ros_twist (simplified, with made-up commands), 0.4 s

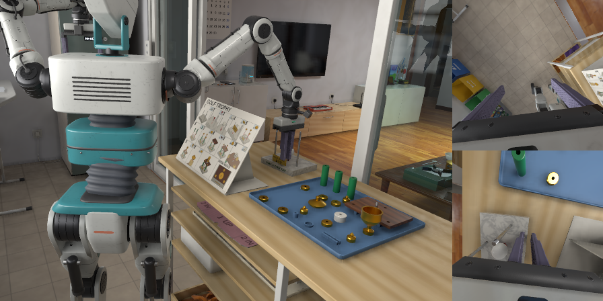R 258 -632 73, 0 0 -100, -54 84 0, 18. L 476 223 382, 0 0 -100, 0 -100 0, 128. Base. Camera -1176 -315 567, 95 -5 -32, -4 -100 5

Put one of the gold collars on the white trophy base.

right_twist: {linear: {x: -0.207, y: -0.062, z: -0.018}, angular: {x: -0.01, y: -0.01, z: -0.22}}
right_gripper: {position: 0.045}
left_twist: {linear: {x: 0.000, y: 0.000, z: 0.000}, angular: {x: 0.00, y: 0.00, z: 0.00}}
left_gripper: {position: 0.128}
cmd_vel: {linear: {x: 0.000, y: 0.000}, angular: {z: 0.000}}
